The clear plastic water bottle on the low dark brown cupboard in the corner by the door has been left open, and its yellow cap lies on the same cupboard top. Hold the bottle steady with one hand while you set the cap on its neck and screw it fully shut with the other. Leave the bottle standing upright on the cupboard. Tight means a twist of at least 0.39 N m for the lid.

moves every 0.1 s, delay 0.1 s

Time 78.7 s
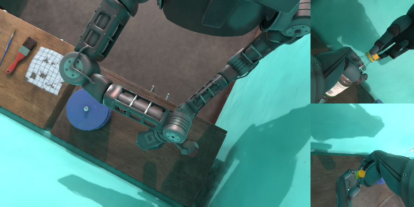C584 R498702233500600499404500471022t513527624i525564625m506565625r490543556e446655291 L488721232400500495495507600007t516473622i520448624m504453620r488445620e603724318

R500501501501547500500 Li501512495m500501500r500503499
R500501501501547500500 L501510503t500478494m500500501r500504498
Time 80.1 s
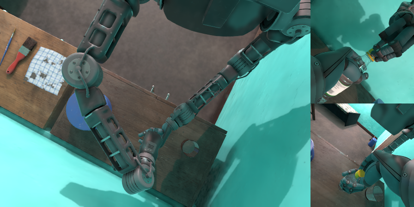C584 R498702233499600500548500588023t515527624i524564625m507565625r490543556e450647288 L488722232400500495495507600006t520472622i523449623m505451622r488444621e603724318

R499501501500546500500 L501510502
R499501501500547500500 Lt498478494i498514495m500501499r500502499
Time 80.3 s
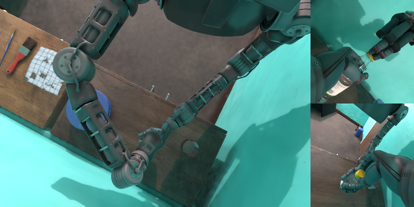C584 R498703233500600500574500568023t513527624i524564625m507565625r490543556e443648292 L488722232400500495495507600007t519472622i522448624m505451622r488444621e603724318

R500501501500547499500 L501510503
R500501500499547499500t515532487i497484494m498483493
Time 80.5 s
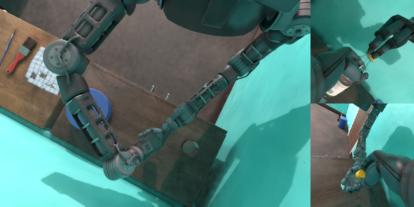C584 R498703233499600501588501547022t510527623i524563625m507566625r490543556e436648298 L488722232400500495495507600007t519472622i522447624m505452622r488444621e603724318

R500501499499547500500 Lr500501500
R500501499499540500500t521532488m497481492
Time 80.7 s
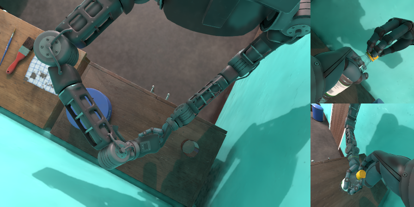C584 R498703234500600501600500508021t505528622i524561624m508567625r490543556e430647305 L488722232400500496496507600008t519472622i523446625m505452622r488444620e603724317

R500500501500485500500t524532487
hold
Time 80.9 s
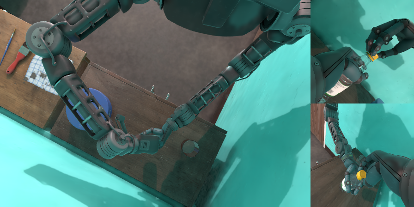C584 R498703234500600501598500479020t502529622i525560624m507567625r490543556e425645310 L488722232400500496496507600007t519471622i523446625m505452622r488444621e604724316

Rt523533487i496484494 L503510501
hold
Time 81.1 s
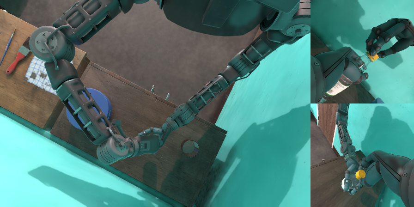C584 R498703234500600501600500504021t509528623i525564625m505565625r490543556e429647306 L488722232400501496496507600007t519472622i523447625m505452622r488444621e604724317

Ri496482493m501484493
Rt511519495i497489497m501491497
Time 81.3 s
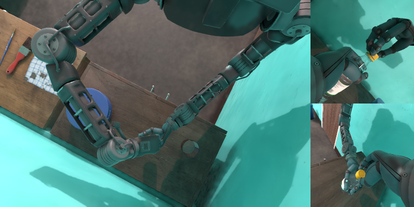C584 R498703234500600501600500505022t510528623i525564625m505564625r490543556e429647305 L488722233400501496496507600005t519470622i523448625m505452622r488445621e603724318

Rt501502500i500499500m500499500
Rt500498500i500502500m499502500
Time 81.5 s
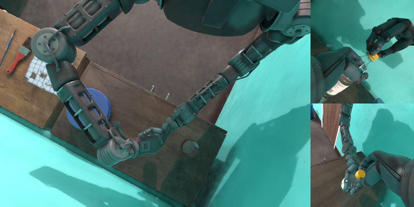C584 R498703234499600501600500505022t510527624i525564625m506565625r490543556e429647305 L488722233400501496496507600006t519471623i523447625m505452622r488444621e603724318

Rt501497500i500504500m499504500
Rt503491500i500509500m499509500r500499502
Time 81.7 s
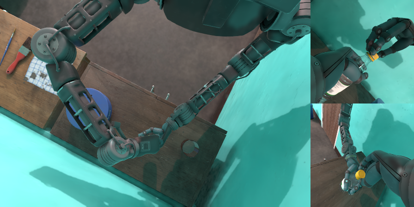C584 R498703234499600501600501505025t508525624i525565625m505566626r490543556e429647305 L488722233400501495495507600006t519471623i523447625m505452622r488444621e603724318

Rt505486500i500516500m500515499r500499505
Rt504490500i499511500m501511499r500499505
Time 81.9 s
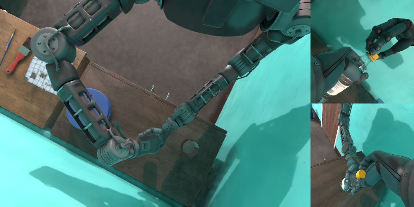C584 R498703234499600501600501505032t510523624i525569625m505570625r490543556e429647305 L488722232400500495495507600006t519471623i523447625m505452622r488444621e603724318

Rt503496500i499505500m501505500r500499506
Rm501499500r500499505
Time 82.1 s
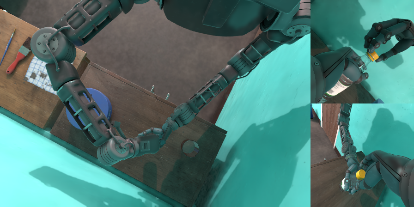C584 R498703234499600501600501505051t513514624i525579625m505580625r490542560e429647306 L488722232400500495495507600007t519472623i523447625m505452622r488444621e603724318

Rr500499504
hold
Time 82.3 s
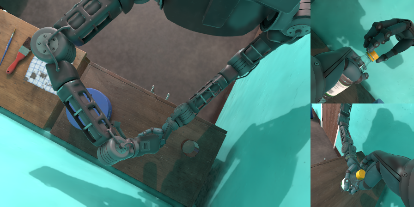C584 R498703234499600501600501505051t514513624i524579625m506580625r490541564e429647306 L488722232400500495495507600007t520472623i523447625m505452622r488444621e603724318

hold
hold
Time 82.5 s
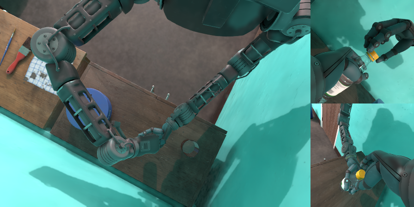C584 R498703234499600501600501505051t514514624i524579625m506579625r490541565e429647306 L488722232400500495495507600007t520472623i523447625m505452622r488444621e603724318

hold
hold
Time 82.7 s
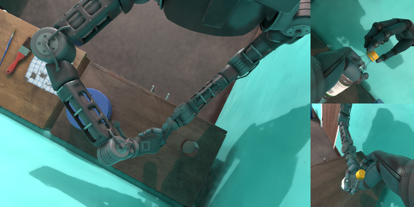C584 R498703234499600501600501505051t514514624i524579625m506579625r490541566e429647306 L488722232400500495495507600007t520472623i523447625m505452622r488444621e603724318

hold
R501501502
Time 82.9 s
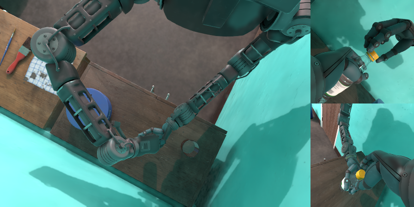C584 R498703234499600501600501505051t514514624i524579625m506579625r490541566e429647306 L488722232400500495495507600007t520472623i523447625m505452622r488444621e603724318

hold
hold
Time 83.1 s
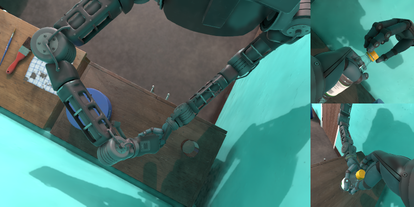C584 R498703234499600501600501505051t514514624i524579625m506579625r490541566e429647306 L488722232400500495495507600007t520472623i523447625m505452622r488444621e603724318

hold
R500496501t501491500i500510500m500510500 Lt498487497i498507497r500501500
